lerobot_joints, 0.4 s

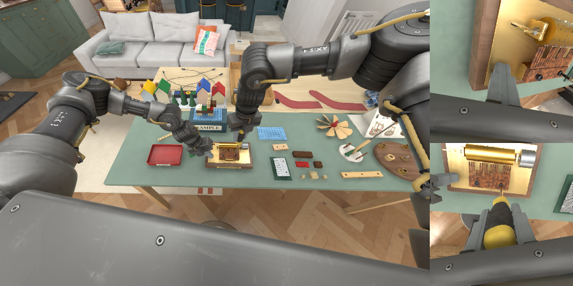R joints 106 3 -108 96 -71 14 156, 490 -25 215, 0 0 -100, 46 -89 0, 29. L joints 84 31 -118 106 -32 -8 -14, 476 96 54, 7 -48 -88, 13 -87 48, 0. Torso joints 784. Base. Head 10 54. Camera 121 13 670, 57 10 -81, 17 -98 0
{"right_j1.pos": 105.9, "right_j2.pos": 2.6, "right_j3.pos": -108.1, "right_j4.pos": 96.3, "right_j5.pos": -71.1, "right_j6.pos": 13.9, "right_j7.pos": 156.2, "right_grip.pos": 26, "left_j1.pos": 83.6, "left_j2.pos": 30.8, "left_j3.pos": -117.9, "left_j4.pos": 106.4, "left_j5.pos": -32.4, "left_j6.pos": -8.0, "left_j7.pos": -13.7, "left_grip.pos": 0, "t1.pos": 784.4, "forward.pos": 0.0, "left.pos": 0.0, "turn_left.pos": 0.0, "pan.pos": 10.0, "tilt.pos": 54.4}

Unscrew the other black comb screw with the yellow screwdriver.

{"right_j1.pos": 105.4, "right_j2.pos": 2.3, "right_j3.pos": -109.0, "right_j4.pos": 95.9, "right_j5.pos": -70.4, "right_j6.pos": 13.5, "right_j7.pos": 152.0, "right_grip.pos": 0, "left_j1.pos": 83.1, "left_j2.pos": 30.4, "left_j3.pos": -118.1, "left_j4.pos": 105.6, "left_j5.pos": -32.3, "left_j6.pos": -7.9, "left_j7.pos": -14.0, "left_grip.pos": 0, "t1.pos": 784.1, "forward.pos": 0.0, "left.pos": 0.0, "turn_left.pos": 0.0, "pan.pos": 9.8, "tilt.pos": 54.4}
